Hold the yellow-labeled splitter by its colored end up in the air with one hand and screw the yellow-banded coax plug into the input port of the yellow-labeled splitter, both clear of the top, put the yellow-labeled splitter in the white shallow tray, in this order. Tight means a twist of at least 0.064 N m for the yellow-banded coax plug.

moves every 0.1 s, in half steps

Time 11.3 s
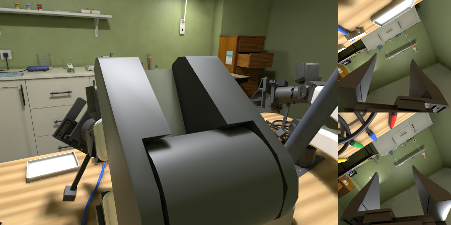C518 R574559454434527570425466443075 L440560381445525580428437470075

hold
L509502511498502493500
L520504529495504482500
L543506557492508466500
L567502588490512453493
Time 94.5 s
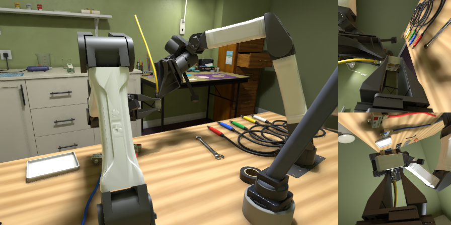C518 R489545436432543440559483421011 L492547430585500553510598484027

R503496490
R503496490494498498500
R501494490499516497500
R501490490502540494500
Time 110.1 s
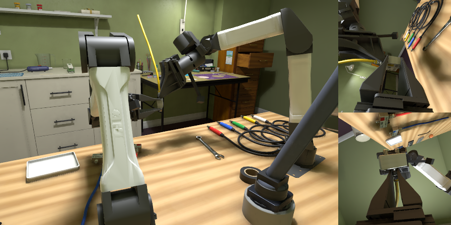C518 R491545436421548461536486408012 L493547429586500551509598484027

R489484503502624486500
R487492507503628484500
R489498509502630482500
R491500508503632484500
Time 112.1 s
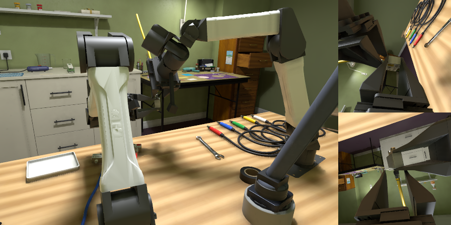C518 R491544439465559573410502456039 L492547431584500554510598484027

R491472489488414517500
R481472488491398520500
R467470485492388525500
R460472481494382527500
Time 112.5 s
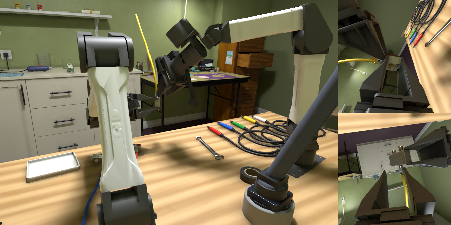C518 R494544440439562550433494426039 L492547431584500555510598484027

R460474475495378528500
R458474472497376529500
R459476470497374529500
R473482466494374527500
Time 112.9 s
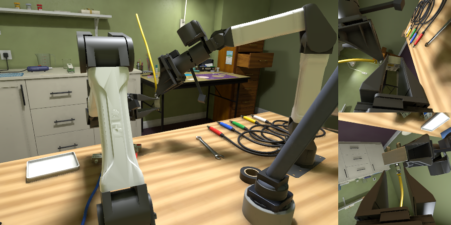C518 R491542441418556513476486404039 L492547431584500555510598484027

R485494462491374522500
R492504460488374519500
R499506458488376519500
R507504458487388521500
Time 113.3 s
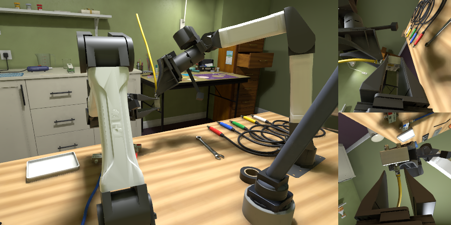C518 R488543440419550468527483405039 L492547431584500555510598484027

R515506459486402519500
R521504460487428515500
hold
R519500472
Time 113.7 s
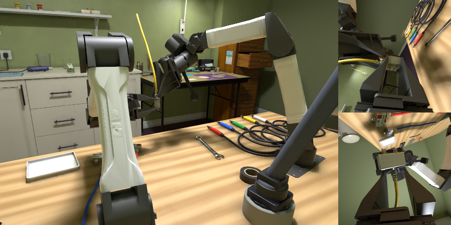C518 R489544437431544442556482419039 L492547431584500555510598484027

hold
R505496491495490503470
hold
hold
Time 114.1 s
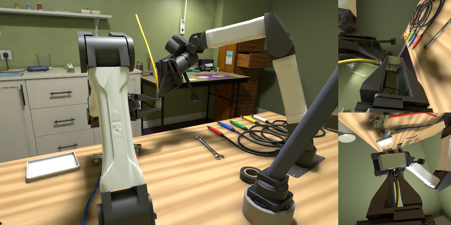C518 R490544437432543440559483421012 L492547430585500553509598484027

hold
R501496490494498498500
R501494490499516497497
R499490489503540497500
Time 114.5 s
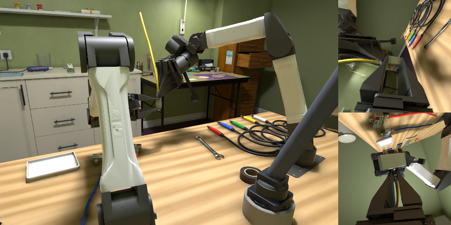C518 R490544436432543441558483420011 L492547430585500553510598484027

R499488491506570494500
R498486493508594488500
R493484496505612485500
R489484501503622484500
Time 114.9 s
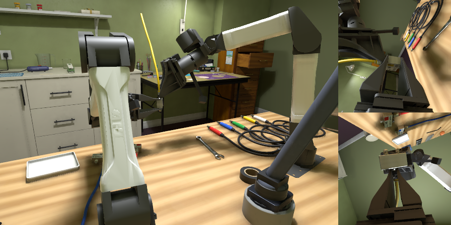C518 R491545436418551474523487404011 L493547429586500551509598484027

R488492505501628484500
R490498505503630482500
R492500506505630485500
R498498506506632487500
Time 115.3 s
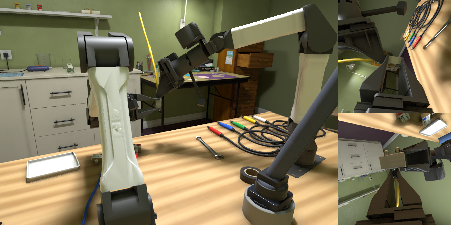C518 R490545436422558523467494406011 L492547429586500551509598484027

R503498505506632487500
R505498506508630488500
R507498504509618492500
R511498504510602495500
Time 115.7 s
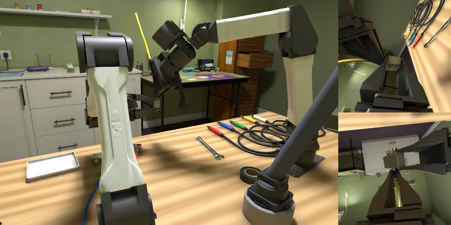C518 R489545438453561563422504438011 L491547430585500553510598484027

R515498500506574500500
R516500497503548503500
hold
R513502493499516504528
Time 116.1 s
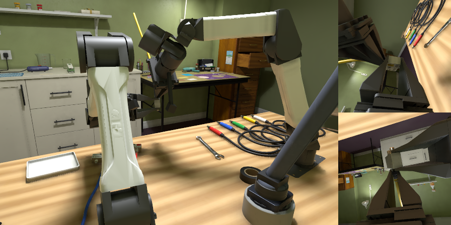C518 R490544438469560574409505458011 L492547430585500553510598484027

hold
hold
R496502492499502502500
R495500494499498502500
R494488494496482505500
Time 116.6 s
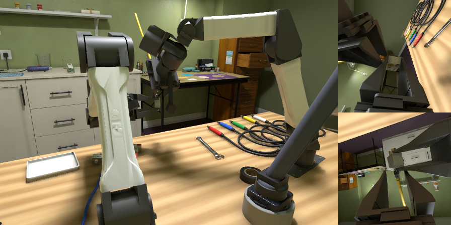C518 R491544438470559575408504460039 L492547430584500554510598484027

R491478495493462510500
R489476494491436516500
R487474488488414517500
R479472487491398522500
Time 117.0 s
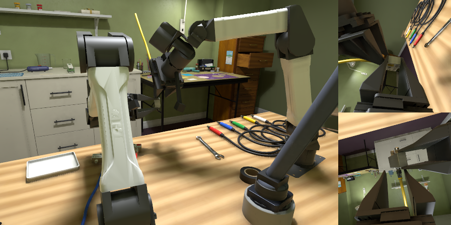C518 R493544439458561566416501446039 L492547431584500555510598484027

R467472485492388525500
R462472482494382527500
R461472477495378528500
R458472474497376530500
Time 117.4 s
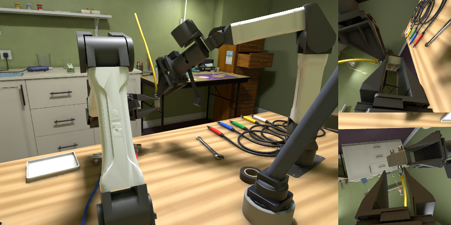C518 R493544441430561538447491416039 L492547431584500555510598484027

R461474471495374530500
R473482466492374527500
R487494460489374522500
R492504458487376521500
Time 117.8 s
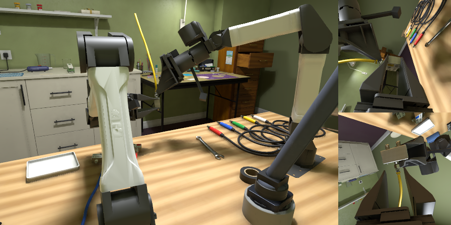C518 R489542441416554496495485401039 L492547431584500555510598484027

R501508456487378521500
R507506456487388521500
R513506458486402519500
R516504461487428515500
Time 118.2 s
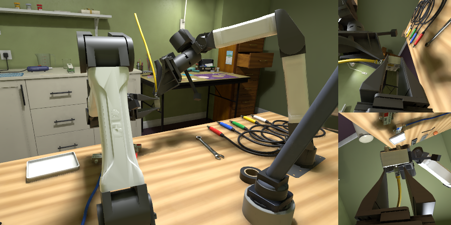C518 R487544439424547455542483411039 L492547431584500555510598484027

hold
hold
hold
hold
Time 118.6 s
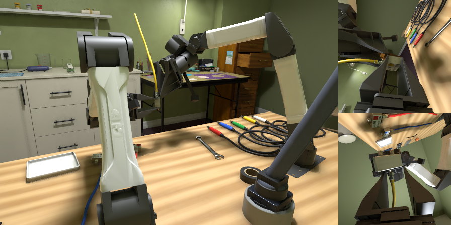C518 R489544436432543440558482421039 L492547431584500555510598484027

R498498499497494501500
R494498506499496502471
hold
hold
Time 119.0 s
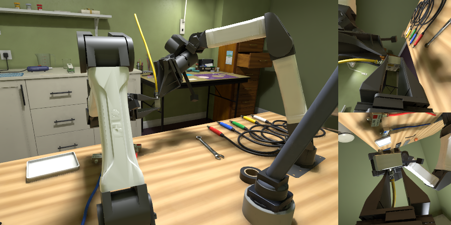C518 R489544436432543440559484421017 L492547430584500554510598484027

hold
R499498496496500499497
R499494496499514497500
R497490495503532497500
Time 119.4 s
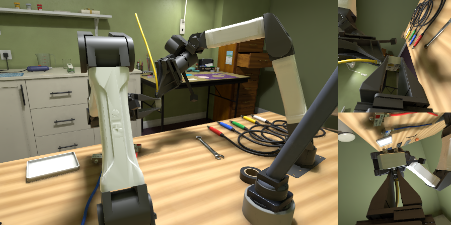C518 R489544437432542440559483421011 L492547430584500554510598484027

R499488497506556495500
R498486499507576490500
R496486501506592489500
R492484506504598489500
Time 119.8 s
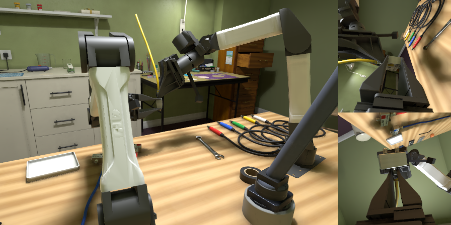C518 R490544436421547461537486408011 L493547430585500552510598484027

R489484507500594492500
R491482510499582496500
R491482508498562499500
hold
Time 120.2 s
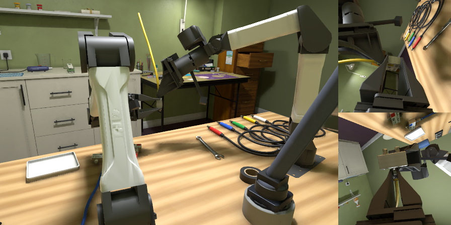C518 R489545437416553494500488401011 L493547429586500552509598484027

hold
hold
R493482502498510508494
R494482500500512508494
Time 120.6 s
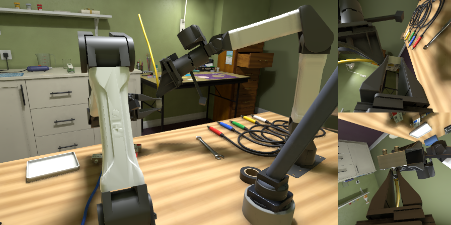C518 R489545437416554500491487401012 L493547430585500552510598484027

R496482499500516506494
R501488496500522500500
R506494495499526497500
R500500500500498500500 L500500500500500500500
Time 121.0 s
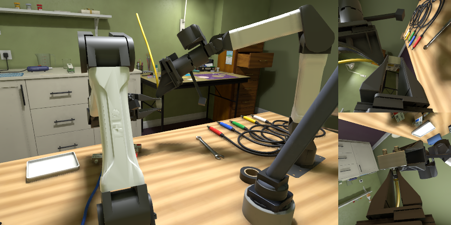C518 R489545437416555505486488402011 L492547430585500552510598484027

hold
hold
hold
hold
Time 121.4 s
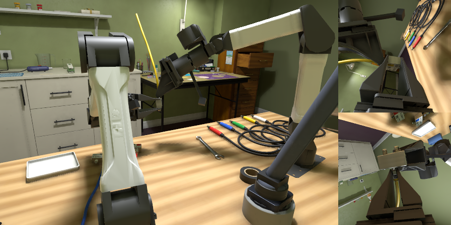C518 R489545438417555505486488402011 L493547429586500552510598484027

hold
hold
hold
hold
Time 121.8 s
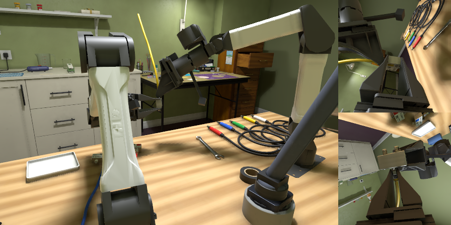C518 R489545438417555505486488402011 L493547429586500552510598484027

R499500497499494502530
hold
hold
hold
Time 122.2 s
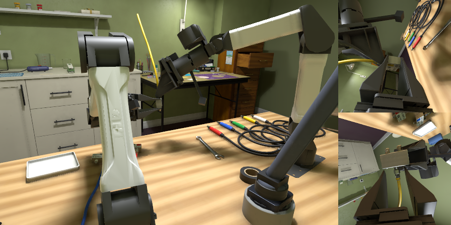C518 R489545438416555504487488402041 L493547429586500551509598484027

R502498492
R521490492498494499500
R549476490499492497500
R587456490499494497500
R625440495499498497500
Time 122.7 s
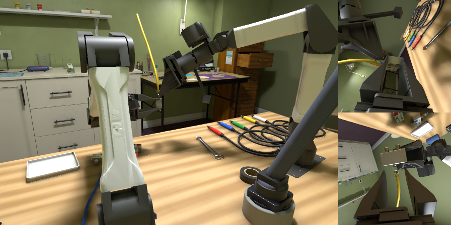C518 R494542438416555503488488402041 L493547429586500552510598484027

R646446516501506496500
R654470536502516494500 L496498507500496500500
R657510555504526489500 L483496520501484503500
R658544564503534482500 L466490535504470508500
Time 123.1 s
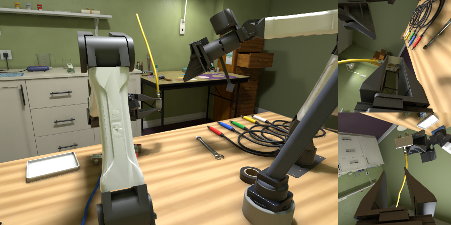C518 R515533445415551514478490403041 L492547430585500553510598484027

R658562564504538480500 L443484553506454514500
R655562559505540483500 L418474567510440522500
R653560552507540483500 L402462572511430533500
R651560547509540486500 L392458571512428542500
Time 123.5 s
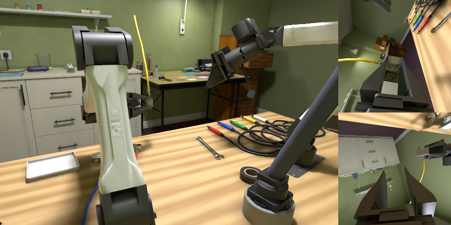C518 R537540455423555533457494410041 L483547437570506571507599485027

R640558536507536485500 L385462565508428549500
R624558524504532487500 L380472555502430553500
R594550513502524488500 L375484538495434555500
R568540505501516490500 L372494521488436557500
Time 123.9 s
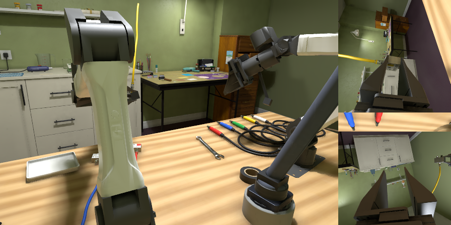C518 R554546460432556547442498418041 L469544444543517589490599486027

R542530501 L370500501481440559500
L371502483476444562500
L374502467471448564500
L377500451467452565500
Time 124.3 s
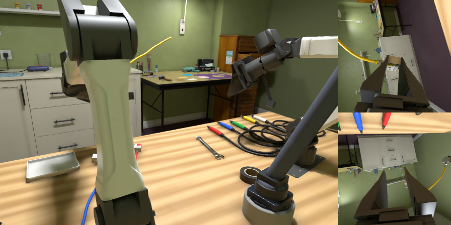C518 R557547460434557549440500420041 L453547442514534593472591471027

L381500433461458565500
L386502416454462565500
L389506400451466564500
L395506387447470563500
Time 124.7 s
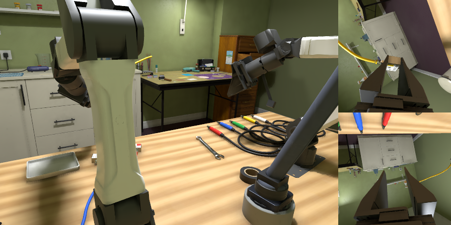C518 R557547460434557549440500420041 L438549433486552585457574448027

L403506375442474559500
L407502368438478556500
L417496358437482554500
L424494348433484552500
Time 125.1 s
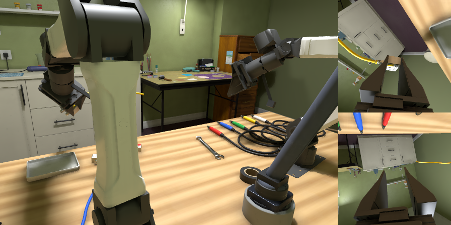C518 R557547460434557549440500420041 L427552416465567565450545426027

L439502334429488547500
L453516330429492540500
L460554366442494532500
L470598409
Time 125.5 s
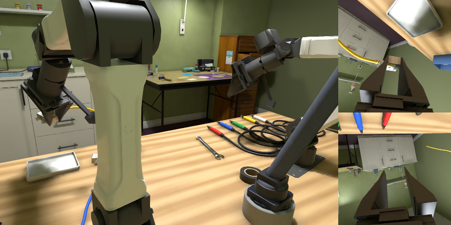C518 R557547460434557549440500420041 L420555396449575543449514415027

L481626446
L484620476
L479586500
L475548513
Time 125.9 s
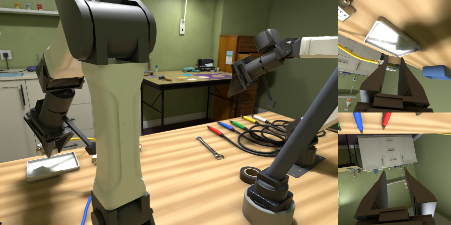C518 R557547460434557549440500420041 L422575389451580533448504414027

L472518516
L474504515
hold
hold
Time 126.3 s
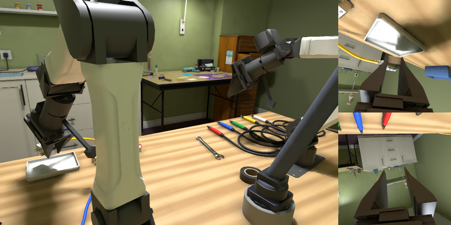C518 R557547460434557549440500420041 L420575392448577537448505415027

hold
hold
hold
hold
L484510503
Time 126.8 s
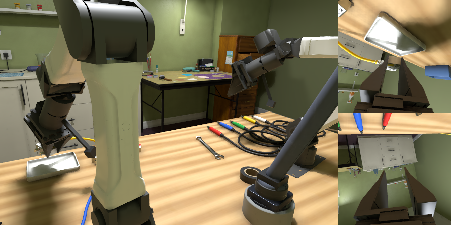C518 R557547460434557549440500420041 L420575392448577537448506415027

L477512512
L478524516496500501500
L481532519494502500500
L481530521494502500500
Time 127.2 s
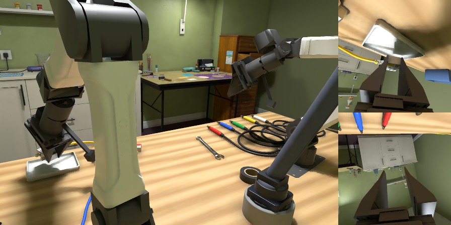C518 R557547460434557549440500420041 L420580392450580534448504415027

L481526521494502500500
L481522519496502501500
L482520517497500501500
L483514514497500501500
